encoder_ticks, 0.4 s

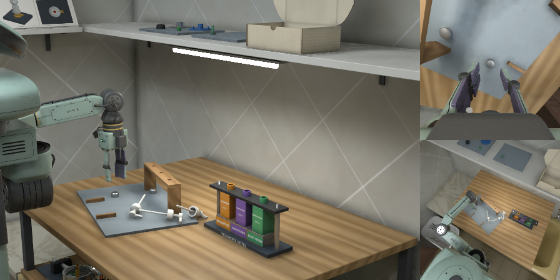R joints -88 101 80 99 -103 -98 61, 626 300 86, 0 -1 -100, -96 -27 0, 42. Torso joints 620. Base. Camera -289 -1495 704, 57 79 -24, 81 -59 0
1047,3196,2954,3180,876,930,2738,42,620,0,0,2048

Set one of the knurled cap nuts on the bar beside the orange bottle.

1048,3193,2958,3183,881,933,2736,42,620,0,0,2048
